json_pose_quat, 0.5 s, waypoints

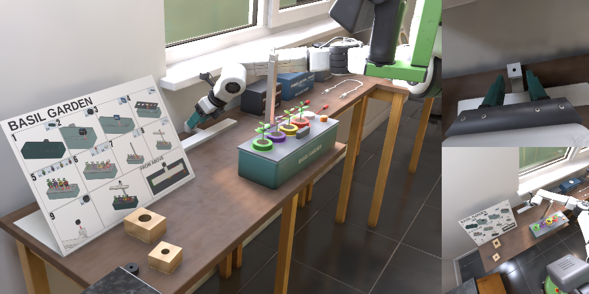R 990 -231 45, 62 -16 -77, -26 -97 0, 46. Base. Camera 423 976 604, 33 -83 -44, -93 -38 2
{"arm": {"position": [0.990, -0.231, 0.045], "rotation": [0.043, 0.932, -0.121, 0.338], "gripper": 0.046}, "base": [0.000, 0.000, 0.000]}

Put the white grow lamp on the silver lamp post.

{"arm": {"position": [0.990, -0.231, 0.020], "rotation": [0.043, 0.932, -0.121, 0.339]}}
